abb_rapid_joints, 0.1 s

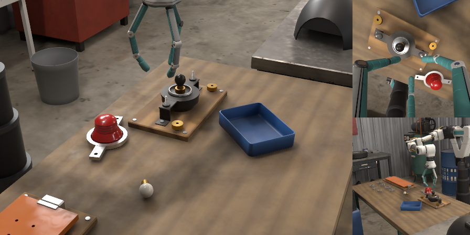R joints 78 16 -86 87 -102 90 -10, 473 70 130, -1 0 -100, -14 -99 0, 56, tips 0 -35 199, 30 17 199, -30 17 200. Torso joints 473. Camera 892 -820 577, -34 79 -51, 92 39 -1
MoveAbsJ [77.6,15.6,-86.5,87.3,-101.9,90.0,-10.5], vmax, fine, tool0;
g_MoveTo 56.5;
Set_thumb [0.0,-35.0,199.3];
Set_index [29.9,17.1,199.5];
Set_middle [-29.8,17.5,199.6];
Set_torso [472.7];

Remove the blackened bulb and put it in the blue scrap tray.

MoveAbsJ [76.8,9.4,-86.4,78.6,-103.3,88.7,-6.2], vmax, fine, tool0;
g_MoveTo 56.7;
Set_index [30.0,17.1,199.4];
Set_middle [-30.0,17.7,199.6];
